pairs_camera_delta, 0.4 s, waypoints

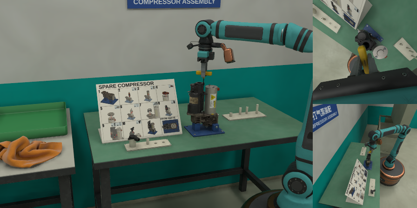R 238 -149 1625, 0 95 32, 37 -30 88, 17. Camera 1444, 0 -95 -32

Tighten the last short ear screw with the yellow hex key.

position x=-1 y=-4 z=-2 rotation rx=-0.2 ry=-48.3 rz=-16.5 grip=-17
